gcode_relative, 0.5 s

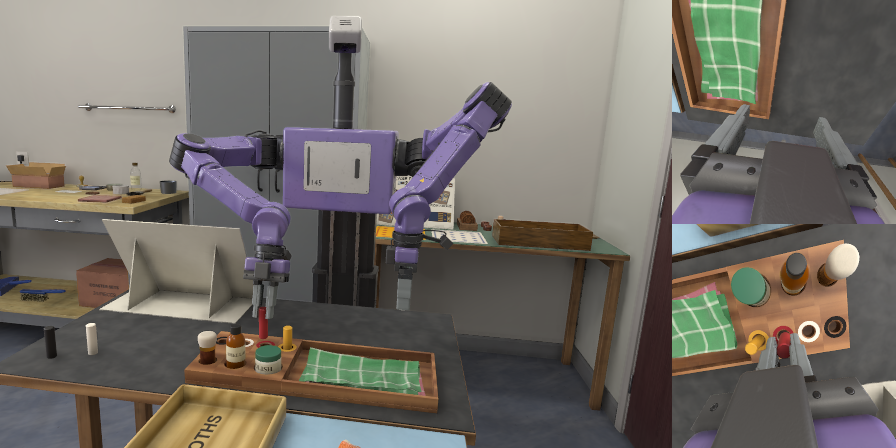R 537 -82 112, 28 0 -96, 2 -100 1, 19. L 453 230 152, 0 0 -100, -100 -3 0, 94. Base. Camera 1502 260 533, -96 -18 -20, -19 98 3

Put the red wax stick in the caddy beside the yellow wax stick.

T1 G91 G1 X0.5 Y2.0 Z-2.0 A0.0 B0.0 C0.0 S0.3
